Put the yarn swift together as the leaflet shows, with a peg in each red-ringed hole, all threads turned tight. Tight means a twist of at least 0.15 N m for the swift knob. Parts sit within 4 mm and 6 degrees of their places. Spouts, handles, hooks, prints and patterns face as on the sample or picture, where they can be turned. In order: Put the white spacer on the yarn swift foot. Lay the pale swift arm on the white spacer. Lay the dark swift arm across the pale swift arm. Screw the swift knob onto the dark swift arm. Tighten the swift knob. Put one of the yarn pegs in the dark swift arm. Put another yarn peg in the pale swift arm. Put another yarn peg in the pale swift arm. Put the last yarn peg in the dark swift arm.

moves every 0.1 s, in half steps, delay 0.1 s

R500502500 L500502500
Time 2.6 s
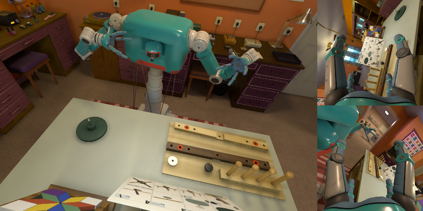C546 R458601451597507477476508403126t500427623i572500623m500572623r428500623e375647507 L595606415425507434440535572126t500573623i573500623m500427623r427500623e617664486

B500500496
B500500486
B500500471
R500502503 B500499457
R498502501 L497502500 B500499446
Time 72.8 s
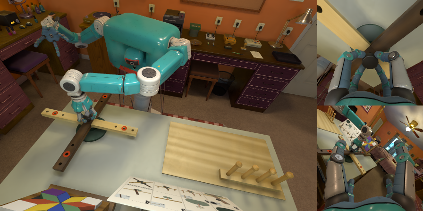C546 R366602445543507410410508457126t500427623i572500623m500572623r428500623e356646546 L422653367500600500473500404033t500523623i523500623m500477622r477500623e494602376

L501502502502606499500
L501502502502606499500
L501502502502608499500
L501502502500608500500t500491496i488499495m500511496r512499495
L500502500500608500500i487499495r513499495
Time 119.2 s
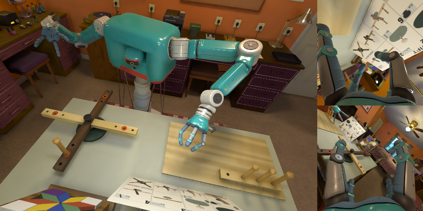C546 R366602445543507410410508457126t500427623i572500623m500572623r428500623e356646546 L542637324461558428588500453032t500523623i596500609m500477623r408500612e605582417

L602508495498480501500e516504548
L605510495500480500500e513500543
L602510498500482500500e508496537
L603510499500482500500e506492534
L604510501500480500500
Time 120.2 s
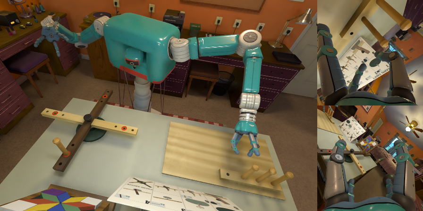C546 R366602445543507410410508457126t500427623i572500623m500572623r428500623e356646546 L596641322487558419599500484032t500523623i596500609m500477623r408500612e608578429

L530526470e499522473
L509522473500498500500e497512472
L501514484e497504482
Le499500496
hold
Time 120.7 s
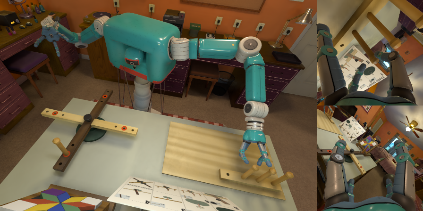C546 R366602445543507410410508457126t500427623i572500623m500572623r428500623e356646546 L603646315490557419599501489032t500523623i596500609m500477623r408500612e608583423

hold
hold
L502510493
L503516488
L502516483
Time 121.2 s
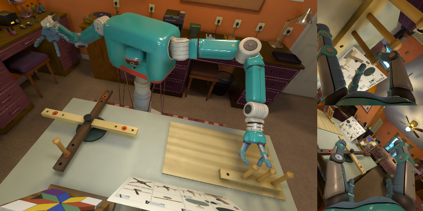C546 R366602445543507410410508457126t500427623i572500623m500572623r428500623e356646546 L603647315490557419599501489032t500523623i596500609m500477623r408500612e608583422

L502516483
L501514484
L500512487
hold
hold
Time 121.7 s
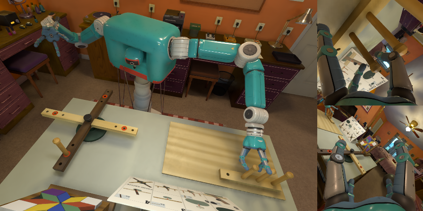C546 R366602445543507410410508457126t500427623i572500623m500572623r428500623e356646546 L603650311490557419599501489032t500523623i596500609m500477623r408500612e607587418

L502502499
hold
hold
hold
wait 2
L503504498
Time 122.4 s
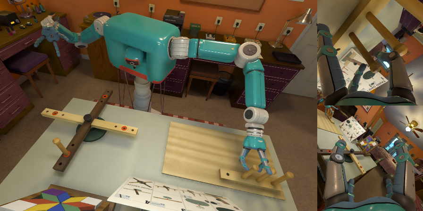C546 R366602445543507410410508457126t500427623i572500623m500572623r428500623e356646546 L603650311490558419599501489032t500523623i596500609m500477623r408500612e607587418

hold
hold
hold
L502504499
L500506497t500496500m500505500
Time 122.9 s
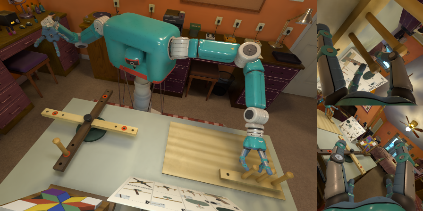C546 R366602445543507410410508457126t500427623i572500623m500572623r428500623e356646546 L603650310490558419599501489032t500523623i596500609m500477623r408500612e607587417

Lt500495500
L502504499502500499500m500506500
Lt500495500m500506500
L502504499500500500500t500495500m500506500
Lt500495500m500506499
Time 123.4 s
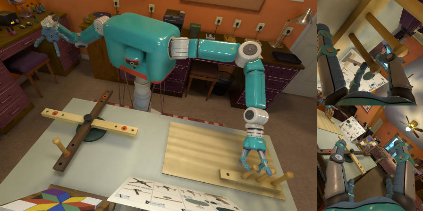C546 R366602445543507410410508457126t500427623i572500623m500572623r428500623e356646546 L603651310491558419599500489018t500516623i596500609m500485624r408500612e606586416

Lt500495500m500506499
Lt500499500m500503499
Lt500490494i498500502m500516491r498500498
Lt500482488i495500504m500528481r500500499
Lt500476483m500533473r503500502
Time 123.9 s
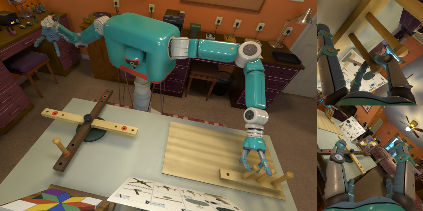C546 R366602445543507410410508457126t500427623i572500623m500572623r428500623e356646546 L603651310491558419599500489012t500513623i596500609m500488623r408500612e606586416

L502502499i495500504r504500503
Li495500504r503500502
Li495500504r501500501
Li494500504
L502500499i494500504r499500500
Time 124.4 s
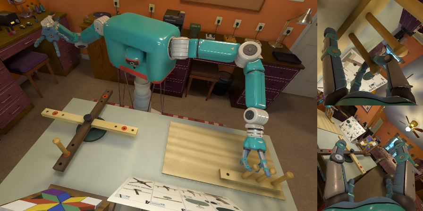C546 R366602445543507410410508457126t500427623i572500623m500572623r428500623e356646546 L603651310491558419599500489010t500512622i587500616m500488622r415500618e606586416

L502488499
L500474500i495500503
L489458499r501500501
L475448497500502500500r502500501
L452462494500504500500e495476504
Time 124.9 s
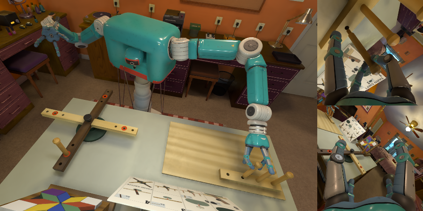C546 R366602445543507410410508457126t500427623i572500623m500572623r428500623e356646546 L601643310491558419599500489010t500512622i581500620m500488622r415500618e606582417

L433480491498506501500e492484493
L417490488498506501500i498500501r502500501
L405494487501506502500
L395492487500508500500r503500502
L394496490500508500500
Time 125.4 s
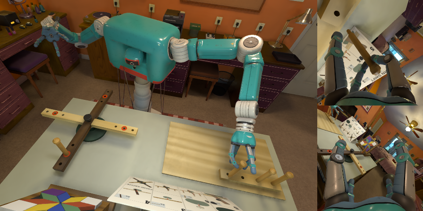C546 R366602445543507410410508457126t500427623i572500623m500572623r428500623e356647546 L581638307486558420599500484010t500512622i579500621m500488622r419500619e604578415

L394498493498506501500
L392496497498506501500i499500500r500500499
L394496500500508500500
L395496505500508500500
L394494506500506500500i498500501r503500501
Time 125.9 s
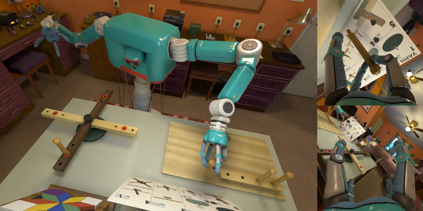C546 R366602445543507410410508457126t500427623i572500623m500572623r428500623e356646546 L548636306480557421597500476010t500512622i578500621m500488622r420500620e598579403

L395494507501506502500
L393496509501506502500
L395496510500506500500e457492450
L396494512500508500500
L395492515500508500500
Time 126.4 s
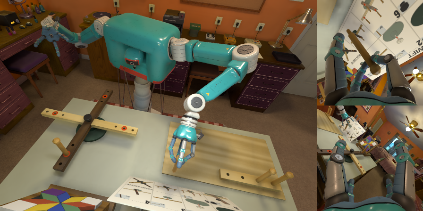C546 R366602445543507410410508457126t500427623i572500623m500572623r428500623e356646546 L519633309475558422595501470010t500512622i576500622m500488622r423500621e587578390

L398496518500506500500
L396494519500506500500
L396494522500506500500
L395494525500506500500
L399494527500508500500e429490464
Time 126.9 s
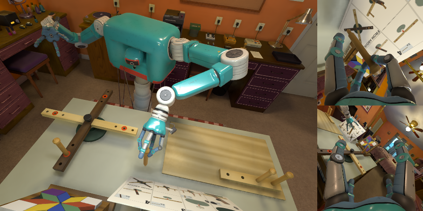C546 R366602445543507410410508457126t500427623i572500623m500572623r428500623e356646546 L491631314471558424594501465010t500512622i576500622m500488622r423500621e571578377

L399492529500508500500e427488468
L399492532498506501500e425490472
L400494534498506501500
L401494535500506500500
L404494539500506500500
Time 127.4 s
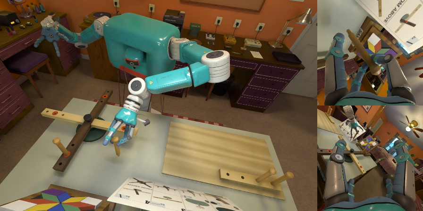C546 R366602445543507410410508457126t500427623i572500623m500572623r428500623e356646546 L466629322467557425592501460010t500512622i576500622m500488622r423500621e554576371

L404494543500508500500
L403492544500508500500e414490496
L404492546500506500500e413488501
L405494547500506500500e414492506
L407494549500506500500
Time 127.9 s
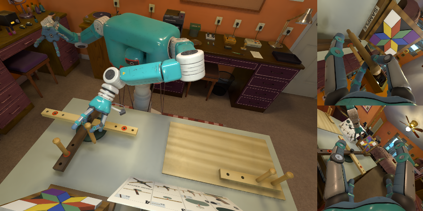C546 R366602445543507410410508457126t500427623i572500623m500572623r428500623e356646546 L439627334462558428589501454010t500512622i576500622m500488622r423500621e530576368

L408492551498506501500
L409492552498508501500
L409492555500508500500
L410492557500506500500e417492533
L412492560498506501500
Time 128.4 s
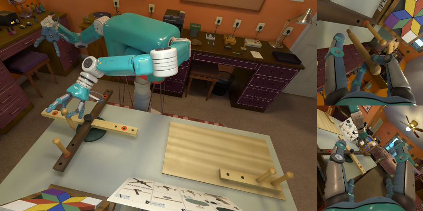C546 R366602445543507410410508457126t500427623i572500623m500572623r428500623e356646546 L414625349458558430586500449010t500512622i576500622m500488622r424500621e507577373

L416490562498506501500
L420490564500508500500
L420492566500508500500
L417496569500506500500
L425502563500506500500e437508556
